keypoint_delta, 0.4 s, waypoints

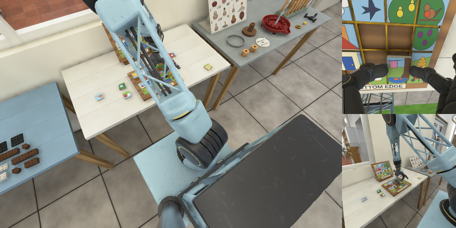R -56 752 704, 14 99 -5, 84 -9 53, 39, tips 0 -33 158, 30 112 167, 0 30 160, -30 112 167. Camera 803, 0 89 46, 100 0 0

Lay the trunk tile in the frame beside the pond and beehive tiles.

R502515500511498508486501493t500502499i500499501m500497499r500500500
